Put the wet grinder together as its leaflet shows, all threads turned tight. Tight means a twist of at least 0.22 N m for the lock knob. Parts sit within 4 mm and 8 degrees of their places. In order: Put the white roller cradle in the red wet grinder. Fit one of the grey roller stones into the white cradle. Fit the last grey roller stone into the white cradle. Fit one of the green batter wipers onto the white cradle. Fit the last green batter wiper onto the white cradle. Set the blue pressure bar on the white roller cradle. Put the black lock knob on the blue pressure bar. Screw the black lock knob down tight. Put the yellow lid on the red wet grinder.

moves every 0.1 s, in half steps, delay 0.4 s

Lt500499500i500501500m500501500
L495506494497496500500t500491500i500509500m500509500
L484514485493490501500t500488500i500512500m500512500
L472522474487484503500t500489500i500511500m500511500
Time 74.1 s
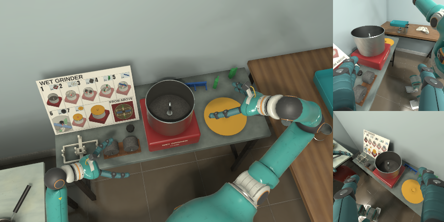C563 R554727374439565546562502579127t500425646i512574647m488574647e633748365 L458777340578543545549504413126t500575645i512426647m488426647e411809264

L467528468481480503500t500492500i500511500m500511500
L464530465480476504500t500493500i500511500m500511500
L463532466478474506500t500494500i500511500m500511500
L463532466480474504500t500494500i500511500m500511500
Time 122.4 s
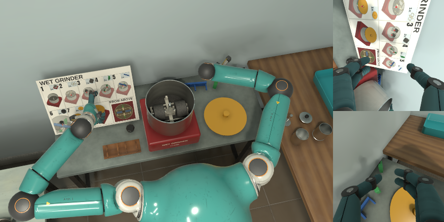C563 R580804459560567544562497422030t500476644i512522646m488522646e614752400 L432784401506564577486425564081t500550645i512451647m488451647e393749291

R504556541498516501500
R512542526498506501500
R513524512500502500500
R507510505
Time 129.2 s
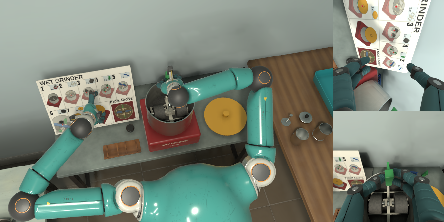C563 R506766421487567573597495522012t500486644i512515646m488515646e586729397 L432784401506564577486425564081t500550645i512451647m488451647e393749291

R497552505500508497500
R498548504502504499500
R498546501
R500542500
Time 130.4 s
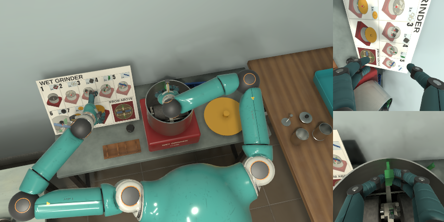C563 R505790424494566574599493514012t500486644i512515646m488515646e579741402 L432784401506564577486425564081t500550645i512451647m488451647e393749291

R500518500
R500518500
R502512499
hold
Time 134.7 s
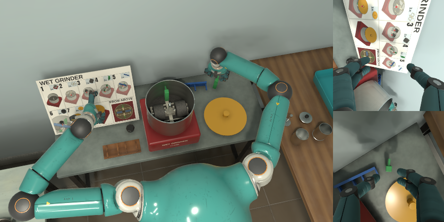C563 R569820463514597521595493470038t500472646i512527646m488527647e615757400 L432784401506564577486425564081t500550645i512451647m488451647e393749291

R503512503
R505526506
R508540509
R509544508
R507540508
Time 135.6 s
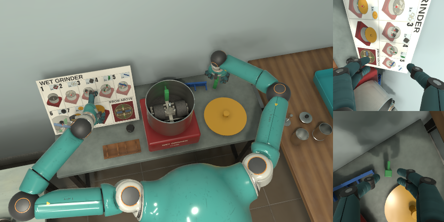C563 R571828465514597521595493470038t500472646i512527646m488527647e615761401 L432784401506564577486425564081t500550645i512451647m488451647e393749291

hold
hold
hold
hold
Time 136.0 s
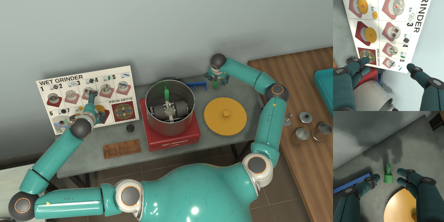C563 R572834466514597521595493470038t500472646i512527646m488527647e614764401 L432784401506564577486425564081t500550645i512451647m488451647e393749291

Rt500508500i500492500m500491500
Rt500512500i500488500m500488500
Rt500512500i500488500m500487500
Rt500504499i500497499m500496499
Rt500514494i500489496m500488495
Rt500523489i500483493m500482492
R500490500t500523489i500483493m500482493
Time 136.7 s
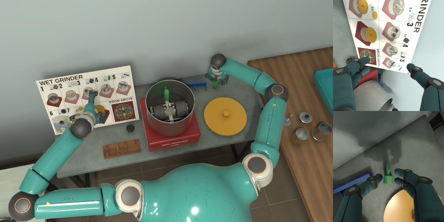C563 R572834466514597521595493470022t500481646i512519647m488519647e614764401 L432784401506564577486425564081t500550645i512451647m488451647e393749291

R500470500t500523489i500483494m500480492
R493446495503508500500t500522489
R486430483502518499500t500521489i500484493
R478424474500528500500t500520490i500485493m500482492
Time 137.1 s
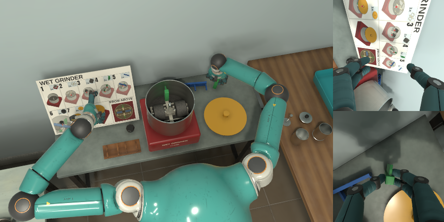C563 R572834466514597521595493470010t500487644i512513645m488514646e614764401 L432784401506564577486425564081t500550645i512451647m488451647e393749291

R472426468500536500500t500518491i500486494m500483493e483458502
R471430467500542500500i500487495
R470432465500544500500t500517492i500488495m500484494
R471438467500542500500
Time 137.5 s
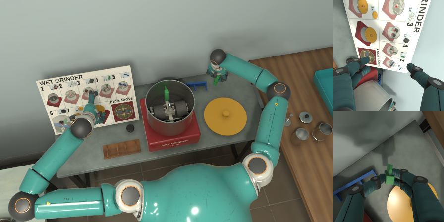C563 R570822463516597520592493462010t500487644i512513646m488514646e615760401 L432784401506564577486425564081t500550645i512451647m488451647e393749291

R472440468499542498500t500516493m500485494
R472442468499544498500
R472444468500542500500
R474444470500542500500e469464498
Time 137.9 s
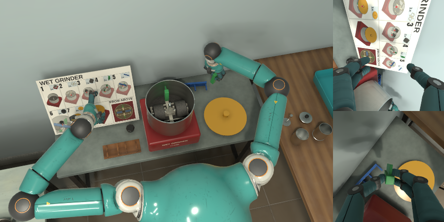C563 R564807456521597515576494436010t500487644i512513646m488514646e610752401 L432784401506564577486425564081t500550645i512451647m488451647e393749291

R477444470502542499500e469452492
R477446470502542499500e468444488
R477448470500542500500e469440482
R475446471500542500500e466440479
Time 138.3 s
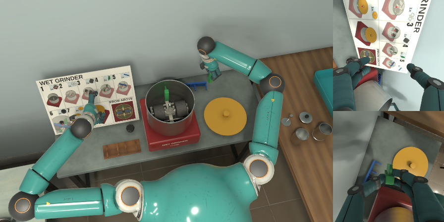C563 R558795449524597508553493415010t500486645i512513646m488514646e604746401 L432784401506564577486425564081t500550645i512451647m488451647e393749291

R474448470500544500500e464448481
R474450470500544500500
R475452469500542500500
R471456464500542500500
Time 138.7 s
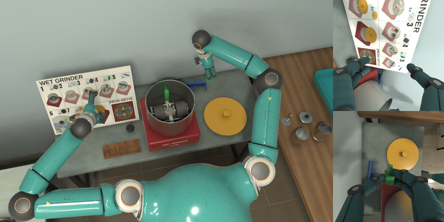C563 R553783442526597500524494403010t500486645i512513646m488514646e598735399 L432784401506564577486425564081t500550645i512451647m488451647e393749291

R469458461500542500500
R465464459500542500500
R465470456500542500500
R462476453502542499500
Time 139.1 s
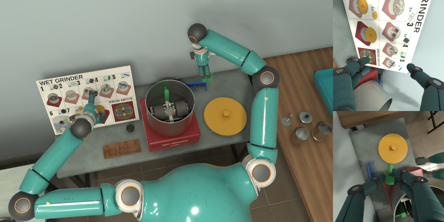C563 R548773436525597493496494400010t500486645i512513646m488514646e591726395 L432784401506564577486425564081t500550645i512451647m488451647e393749291

R461482449502542499500
R460490448500542500500
R458496446500544500500
R456502446500544500500
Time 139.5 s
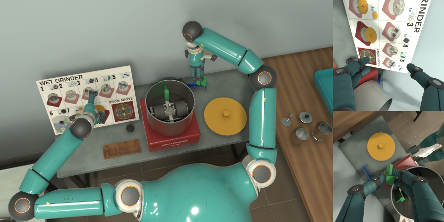C563 R540765427521597486465494406010t500486645i512513646m488514646e587722393 L432784401506564577486425564081t500550645i512451647m488451647e393749291

R454506444500542500500
R456512443500542500500
R456516443500542500500t500515493i500489495
R456526443500544500500
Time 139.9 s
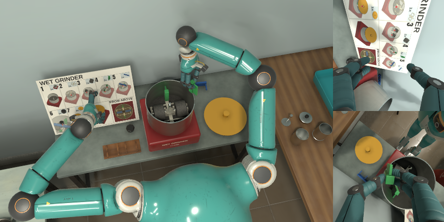C563 R530763414516597480435495424010t500486645i512513646m488514646e585719391 L432784401506564577486425564081t500550645i512451647m488451647e393749291

R454538442501544502500
R462550451501536502500
R474566464498524501500
R486568481498512501500
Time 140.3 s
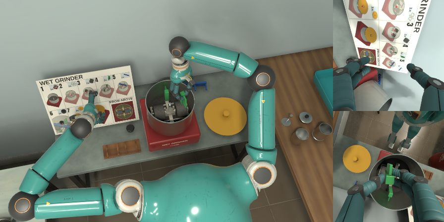C563 R520766402509597476415495448010t500486645i512513645m488514646e583716389 L432784401506564577486425564081t500550645i512451647m488451647e393749291

R495556494t500516493i500488495
R499534498
R502514499
hold
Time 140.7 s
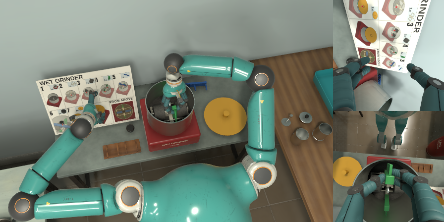C563 R512778393503597475405495469010t500486645i512513645m488514646e582716389 L432784401506564577486425564081t500550645i512451647m488451647e393749291

hold
hold
hold
R502508499501494507500
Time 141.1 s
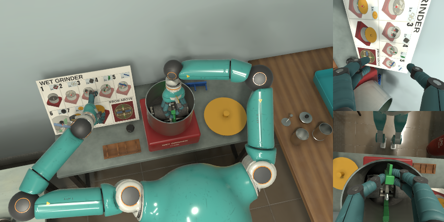C563 R512784392502597475405495470010t500486645i512513645m488514646e582718391 L432784401506564577486425564081t500550645i512451647m488451647e393749291

R502516496501488513500
R502520496501490510500
R502520499
R500518500
R500516500
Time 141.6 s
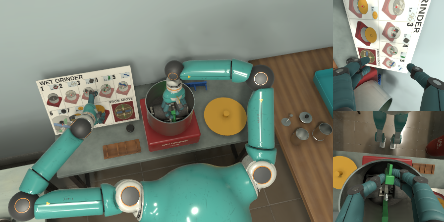C563 R512785392500597475406492467010t500486645i512513645m488514646e583719391 L432784401506564577486425564081t500550645i512451647m488451647e393749291

R500516500
R500518500
R500518500500498500500
R500518500
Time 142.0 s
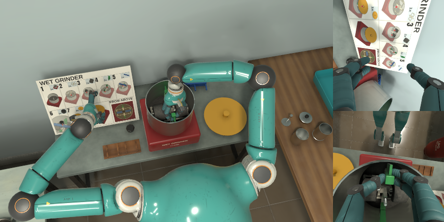C563 R512789392498597476407489464010t500486645i512513645m488514646e585721392 L432784401506564577486425564081t500550645i512451647m488451647e393749291

R500518500
R500518500
hold
hold
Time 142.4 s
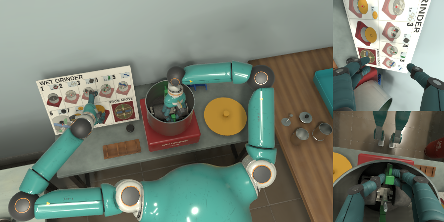C563 R512793392498597476408489463010t500486645i512513645m488514646e585722393 L432784401506564577486425564081t500550645i512451647m488451647e393749291

R500500500
hold
hold
Rt500511495i500491496m500490496
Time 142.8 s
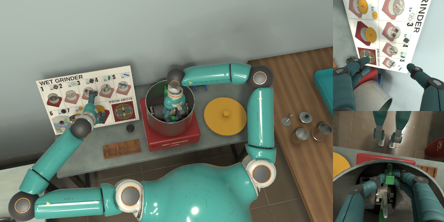C563 R512796392498597476408489463010t500486645i512513645m488514646e585723394 L432784401506564577486425564081t500550645i512451647m488451647e393749291

Rt500503499i500497499m500497499
Rt500499500i500501500m500501500
Rt500498500i500502500m500502500
Rt500497500i500504500m500503500
Rt500496500i500505500m500505500
Rt500494500i500507501m500505500
Rm500504500
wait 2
